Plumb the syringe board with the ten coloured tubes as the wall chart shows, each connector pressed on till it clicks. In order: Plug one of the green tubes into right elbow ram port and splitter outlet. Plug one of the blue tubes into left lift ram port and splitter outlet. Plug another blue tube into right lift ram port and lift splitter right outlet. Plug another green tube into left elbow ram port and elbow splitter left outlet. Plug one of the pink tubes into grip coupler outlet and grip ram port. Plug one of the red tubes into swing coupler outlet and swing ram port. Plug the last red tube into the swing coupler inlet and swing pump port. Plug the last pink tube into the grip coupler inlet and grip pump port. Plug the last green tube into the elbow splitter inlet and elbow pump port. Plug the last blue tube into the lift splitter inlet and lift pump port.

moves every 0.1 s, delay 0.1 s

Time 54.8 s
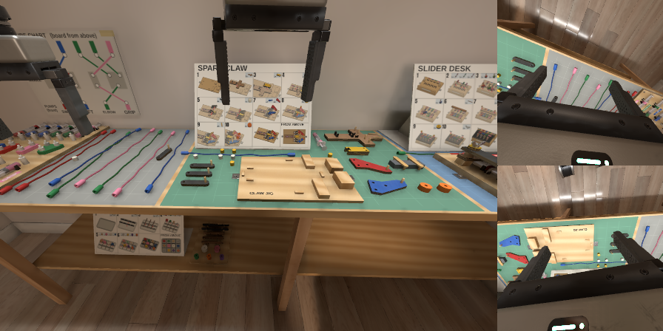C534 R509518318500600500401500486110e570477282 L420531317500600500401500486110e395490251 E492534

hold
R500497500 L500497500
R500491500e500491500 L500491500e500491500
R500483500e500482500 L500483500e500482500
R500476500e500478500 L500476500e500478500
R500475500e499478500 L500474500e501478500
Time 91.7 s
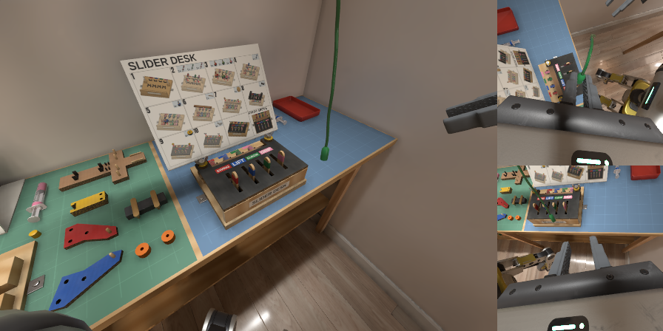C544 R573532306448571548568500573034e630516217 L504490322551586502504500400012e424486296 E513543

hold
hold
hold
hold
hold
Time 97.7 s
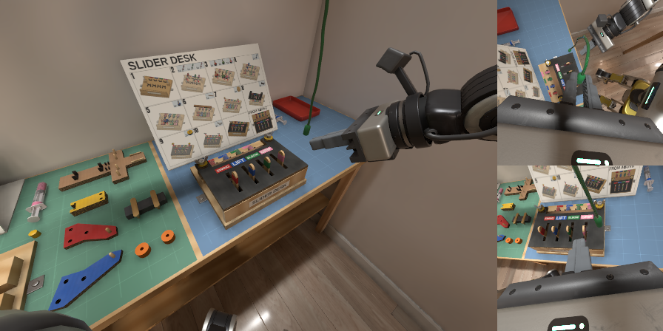C544 R534554321442562553568501573016e618501246 L504490322551586502504501400012e424485296 E513543

hold
R503498497
R509496491
R514493486501500500500
R517491484
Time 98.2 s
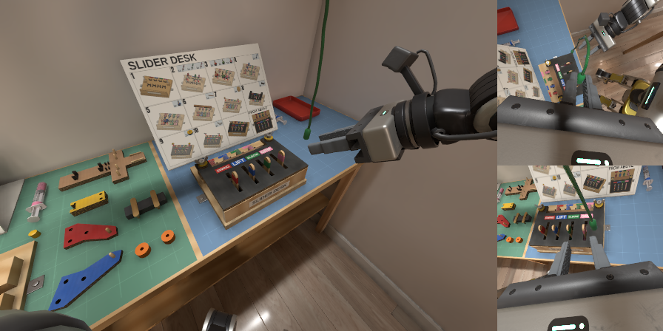C544 R537552319442562553568501573034e622503241 L504490322551586502504500400012e424485296 E513543

R517492484
R515493486
R511496490
R505498495
hold
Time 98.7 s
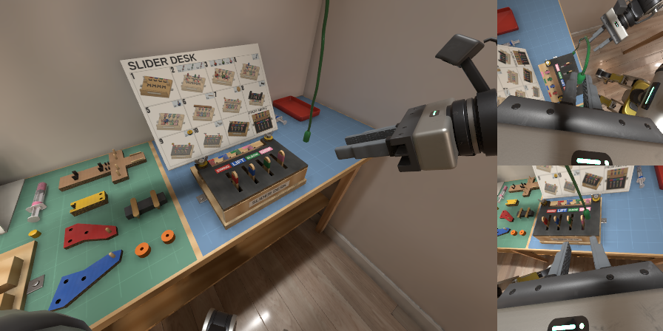C544 R544549312442562553568501573034e626509231 L504490322551586502504500400012e424486296 E513543

hold
hold
hold
hold
hold
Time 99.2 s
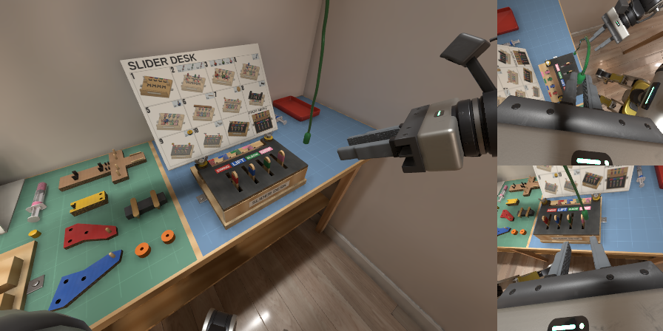C544 R544549312442562553568501573034e626509231 L504490322551586502504500400012e424485296 E513543

hold
hold
hold
hold
hold
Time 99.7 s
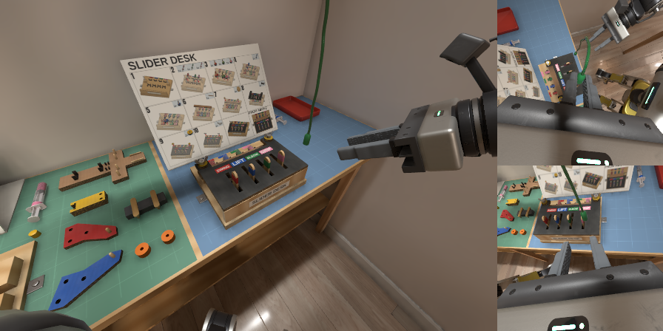C544 R544549312442562553568501573034e626509231 L504490322551586502504501400012e424485296 E513543

hold
hold
R497503508502499498500
R495506516503499496500
R494508519503500495500
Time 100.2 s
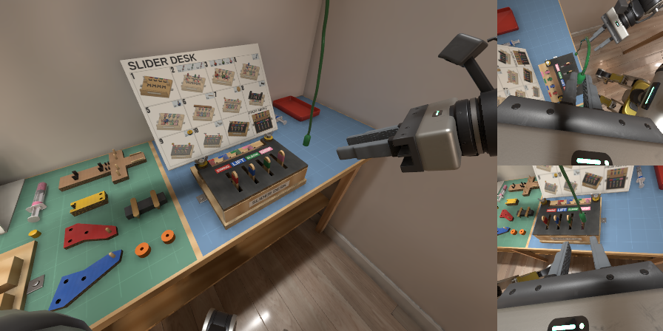C544 R543550314443562554568498574034e625507235 L504490322551586503504501400012e424485296 E513543

R495506516503500495500
R497503510503500497500
hold
hold
hold
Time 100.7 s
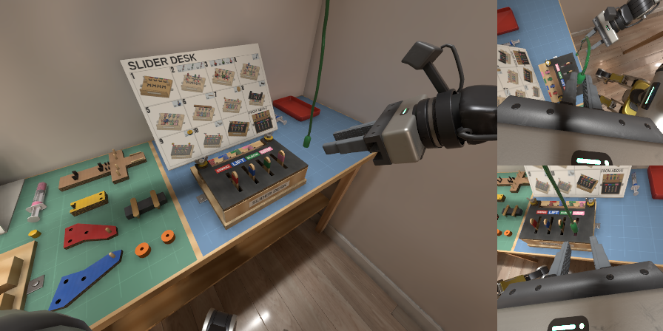C544 R542552320447563556567491573034e622504240 L504490322551586502504501400012e424485296 E513543

hold
hold
hold
hold
hold
hold
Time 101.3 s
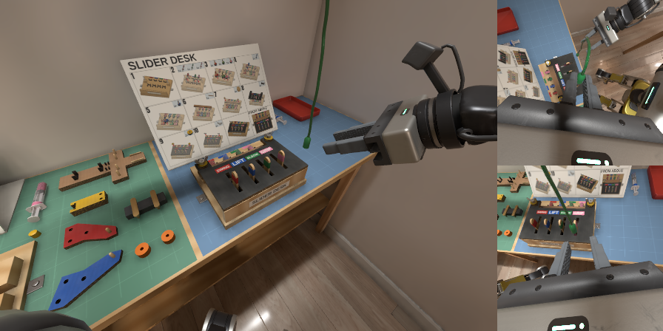C544 R542552320447563556567491573034e623504240 L504490322551586502504500400012e424485296 E513543

hold
hold
R492503502497501501500
R484506503495501502496
R484507505495500501500
R488506507497500501500
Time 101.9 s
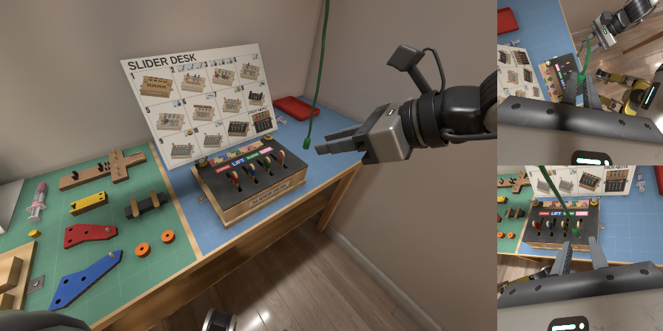C544 R537554321446565553568496573030e620502245 L504490322551586502504501400012e424485296 E513543

R490505507
R491504507
R493503506
R496503505
R498501503
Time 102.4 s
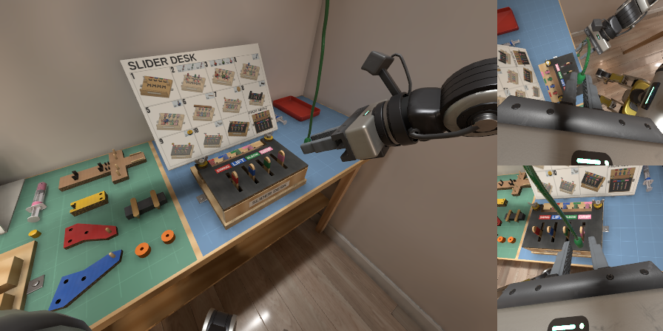C544 R533556325446565553568497573030e616500251 L504490322551586502504501400012e424485296 E513543

hold
hold
R500500500500500500470
hold
hold
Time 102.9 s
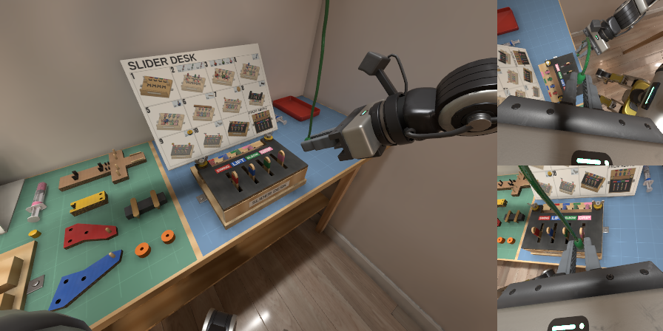C544 R532556325446565553568497573012e616500251 L504490322551586502504500400012e424485296 E513543

hold
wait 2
R508488496500501500500 L496515503501496496500
R516476491500502500500 L492532505501491492500
R521467488500503501500 L488543506502488489500e454529494
R524463487500504501500 L488548506503487487500e453532489
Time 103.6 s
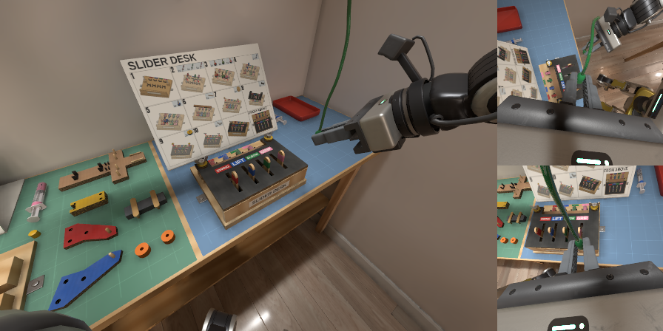C544 R538547322447565554570498571012e620501243 L501502324558581511516502401012e411494295 E513543

R525461486499503501500 L488551506502487487500e455536486
R524462486499503501500 L488549506502488487500e462535484
R521467488499503501500 L489543505502489489500
R517474491500502500500 L491534504502491491500
R510485495500501500500 L496519502
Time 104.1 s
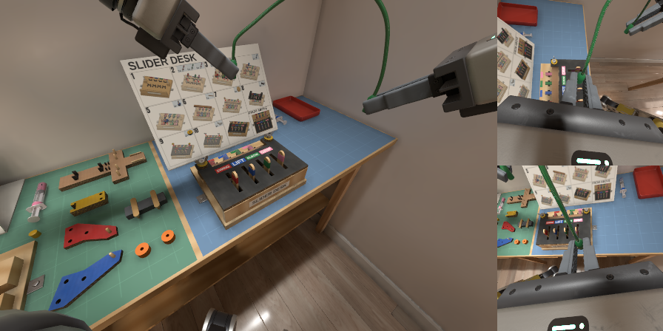C544 R550529315449564557574499567012e625504229 L495526327570565528537500407012e392511287 E513543

L499506501500499499500
hold
hold
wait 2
B500500502
B500500506
